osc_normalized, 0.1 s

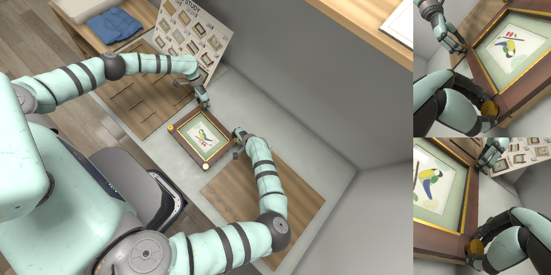R 541 -173 53, 0 0 -100, 54 84 1, 17, tips 12 24 104, 20 53 106, 5 54 105. L 563 63 54, 0 -1 -100, 1 100 -1, 16, tips 12 -25 104, 20 -55 105, 5 -53 105. Base. Camera 183 -228 871, 31 18 -93, 68 -73 8

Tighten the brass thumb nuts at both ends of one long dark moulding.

[0.000, 0.000, 0.000, 0.000, 0.000, 0.000, 0.94, 0.000, 0.000, 0.000, 0.001, -0.006, -0.002, 0.000, 0.000, 0.000, -0.003, 0.002, 0.005, 0.009, -0.003, 0.014, 0.94, -0.007, 0.038, 0.012, 0.005, -0.025, 0.012, -0.003, -0.008, 0.008, 0.000, 0.000, 0.000]
